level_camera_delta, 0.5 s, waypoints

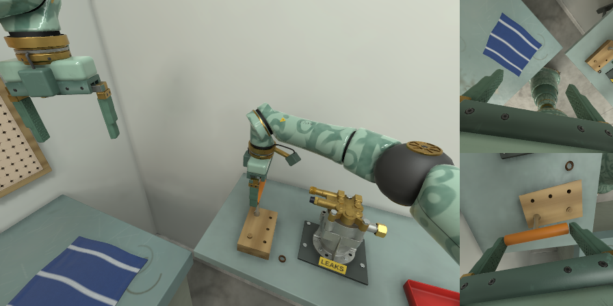R 84 421 471, 1 100 0, -34 1 -94, 110. L -269 174 340, 0 100 0, 99 0 11, 110. Base. Camera 1413, 0 54 84, 100 0 0

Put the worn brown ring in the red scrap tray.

R526499443500498500460 L500500500 B500500500
